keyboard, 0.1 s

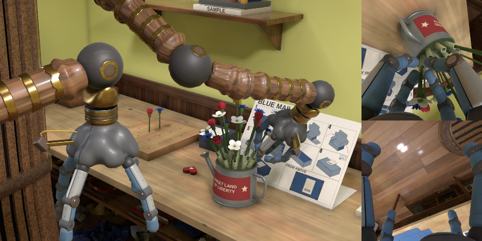R -138 489 855, 0 100 0, 49 0 87, 195, tips 0 -110 179, 109 0 179, 0 109 179, -109 0 179. L 280 630 1471, -44 81 39, -65 1 -76, 21, tips 0 20 178, 21 0 179, 0 -21 179, -21 0 179. Camera 816, 1 34 94, 100 -2 0

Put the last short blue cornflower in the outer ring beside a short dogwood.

L> d2 s12
